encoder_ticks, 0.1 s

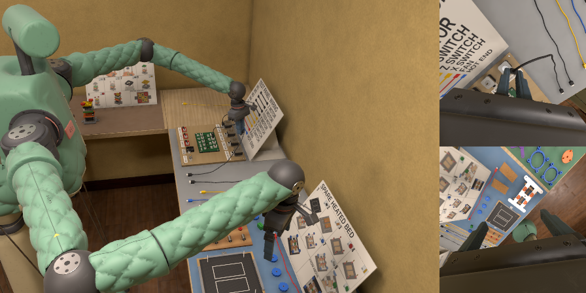R joints 98 75 -90 98 -87 97 -117, 729 -596 434, 0 0 -100, -65 -76 0, 110. L joints 82 52 -96 89 87 -67 -16, 866 346 176, 11 -14 -98, -80 -59 -1, 14. Torso joints 812. Base. Camera 424 -1307 1246, 17 81 -56, 98 -19 2
3161,2899,1026,3160,1057,3150,721,110,2976,2642,954,3066,3037,1289,1864,14,812,0,0,2048

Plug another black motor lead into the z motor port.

3160,2899,1025,3160,1057,3149,720,110,2943,2712,971,3120,2985,1398,2053,0,813,0,0,2048
